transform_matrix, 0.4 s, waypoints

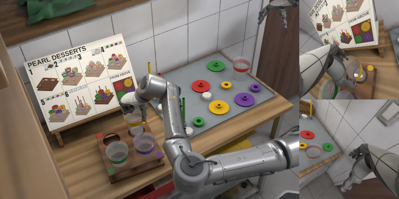R 674 -272 247, 0 0 -100, 94 34 0, 104, tips 9 -10 133, 25 112 135, 6 113 135, -11 113 131. L 640 555 160, 0 0 -100, -86 -51 0, 52, tips 11 -4 134, 17 -97 135, 7 -48 68, -11 -47 60. Base. Camera -221 953 1112, 64 -36 -68, -55 -83 -8
right matrix: -0.343 0.940 -0.002 0.674 0.940 0.343 -0.001 -0.272 0.000 -0.003 -1.000 0.247; gripper: 0.104; thumb: 0.009 -0.010 0.133; index: 0.025 0.112 0.135; middle: 0.006 0.113 0.135; ring: -0.011 0.113 0.131
left matrix: 0.507 -0.862 -0.001 0.640 -0.862 -0.507 0.000 0.555 -0.001 0.001 -1.000 0.160; gripper: 0.052; thumb: 0.011 -0.004 0.134; index: 0.017 -0.097 0.135; middle: 0.007 -0.048 0.068; ring: -0.011 -0.047 0.060
base: 0.000 0.000 0.000

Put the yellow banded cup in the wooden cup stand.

right matrix: -0.343 0.940 -0.003 0.674 0.940 0.343 0.000 -0.272 0.001 -0.002 -1.000 0.246
left matrix: 0.507 -0.862 0.016 0.637 -0.862 -0.506 0.021 0.554 -0.010 -0.025 -1.000 0.117; gripper: 0.038; thumb: 0.011 -0.016 0.134; index: 0.017 -0.086 0.137; ring: -0.011 -0.046 0.060
